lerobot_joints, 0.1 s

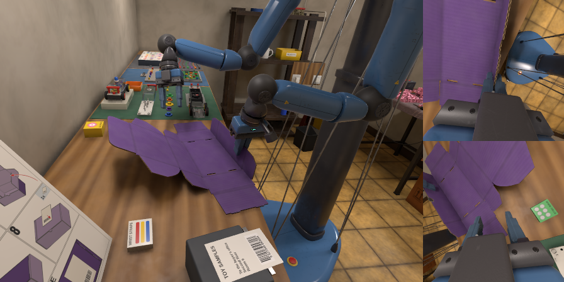R joints 12 19 84 32 -104 -63, 555 -201 114, 7 51 -86, 86 -46 -21, 52. L joints -16 -4 106 14 -96 -72, 399 67 50, 2 -26 -97, -100 0 -2, 7. Torso joints 756. Base. Camera 752 642 441, -35 -80 -48, -93 37 7
{"right_j1.pos": 12.1, "right_j2.pos": 19.2, "right_j3.pos": 83.8, "right_j4.pos": 31.7, "right_j5.pos": -103.5, "right_j6.pos": -63.3, "right_grip.pos": 56, "left_j1.pos": -16.1, "left_j2.pos": -4.2, "left_j3.pos": 106.1, "left_j4.pos": 14.2, "left_j5.pos": -96.3, "left_j6.pos": -72.1, "left_grip.pos": 8, "t1.pos": 756.1, "forward.pos": 0.0, "left.pos": 0.0, "turn_left.pos": 0.0}

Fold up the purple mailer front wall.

{"right_j1.pos": 12.8, "right_j2.pos": 20.5, "right_j3.pos": 80.6, "right_j4.pos": 33.1, "right_j5.pos": -104.2, "right_j6.pos": -56.1, "right_grip.pos": 56, "left_j1.pos": -15.6, "left_j2.pos": -3.8, "left_j3.pos": 104.7, "left_j4.pos": 14.7, "left_j5.pos": -96.5, "left_j6.pos": -72.4, "left_grip.pos": 0, "t1.pos": 755.4, "forward.pos": 0.1, "left.pos": 0.0, "turn_left.pos": 0.0}
